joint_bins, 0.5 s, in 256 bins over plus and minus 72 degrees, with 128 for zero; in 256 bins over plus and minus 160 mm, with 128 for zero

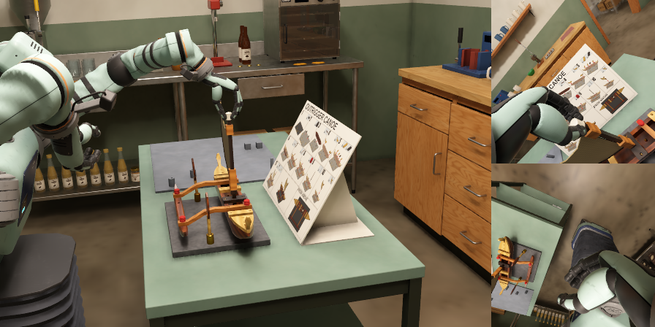R joints 99 130 -57 96 -66 132 -92, 338 -386 381, 34 93 -15, -28 -5 -96, 20, tips 13 23 105, 20 56 106, 5 56 105. L joints 130 44 -77 76 113 -102 94, 628 31 306, 3 0 -100, -100 -1 -3, 7, tips 13 -30 104, 19 -48 105, 6 -51 105. Torso joints 135. Base. Camera 429 -1277 626, 17 93 -32, 98 -19 -5

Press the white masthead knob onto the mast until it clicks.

128 129 128 128 128 128 128 63 128 128 128 128 128 128 128 128 128 129 128 128 128 129 127 128 35 125 150 138 129 117 131 130 115 133 128 128 128 128
